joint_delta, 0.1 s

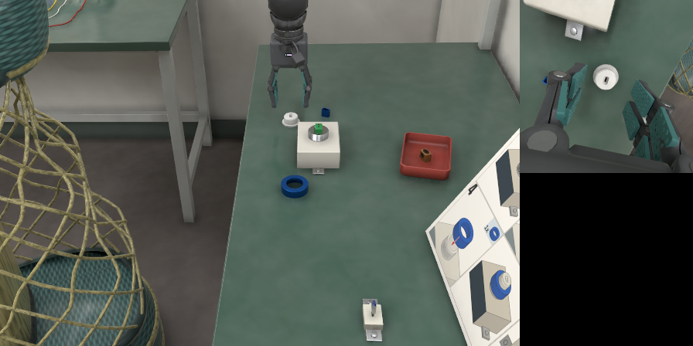R joints 114 20 24 109 -78 -32 1, 666 -174 71, 0 -1 -100, -92 40 -1, 58. Torso joints 789. Base. Camera 219 -1298 764, 25 76 -60, 94 -34 -4

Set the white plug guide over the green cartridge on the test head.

R479495497489483512517490 B500500500
